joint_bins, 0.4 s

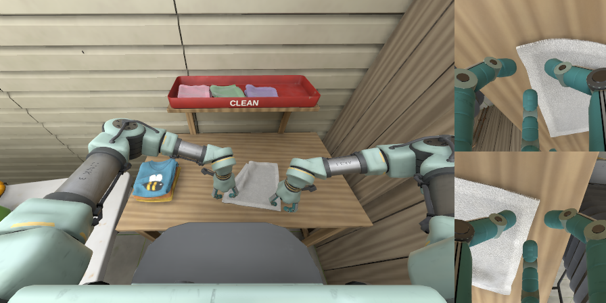R joints 83 47 -121 120 -134 73 85, 373 -233 67, -1 1 -100, -91 41 1, 35, tips 0 -26 147, 22 13 146, -22 12 147. L joints 81 13 -112 101 -127 79 75, 417 8 75, 0 -3 -100, 100 8 0, 35, tips 0 26 147, 22 -13 147, -22 -13 147. Torso joints 427. Base. Head 0 48. Camera 105 -2 700, 67 0 -75, 0 -100 0

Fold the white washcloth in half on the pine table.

127 127 128 126 128 127 128 62 128 128 128 128 128 128 128 128 128 127 126 127 125 127 129 129 64 128 128 128 128 128 128 128 128 128 128 128 128 128 128 128
